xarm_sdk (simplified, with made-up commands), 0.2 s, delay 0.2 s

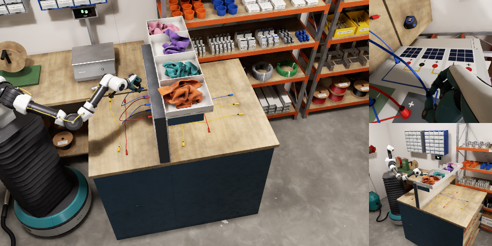R 577 -583 262, 50 -51 -70, 71 70 0, 2, tips 18 34 107, 18 57 108, 7 45 62, -10 44 56, -22 43 50. Base. Camera -598 -1727 1691, 55 39 -73, 55 -83 -3
arm.set_servo_cartesian([577.2, -583.2, 262.2, 179.7, 45.9, 134.2])
arm.set_gripper_position(19)
arm.move_thumb(18.1, 33.8, 106.8)
arm.move_index(18.4, 57.0, 108.4)
arm.move_middle(6.6, 44.9, 61.6)
arm.move_ring(-9.9, 43.9, 55.5)
arm.move_little(-21.8, 42.6, 50.3)
base.move(0.0, 0.0, 0.0)

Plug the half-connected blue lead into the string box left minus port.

arm.set_servo_cartesian([578.5, -586.1, 262.3, 180.1, 42.7, 135.5])
arm.set_gripper_position(0)
arm.move_thumb(19.6, 47.0, 99.4)
arm.move_index(20.7, 44.7, 101.3)
arm.move_middle(6.6, 44.9, 61.7)
arm.move_ring(-10.5, 43.7, 55.2)
arm.move_little(-21.8, 42.3, 49.8)
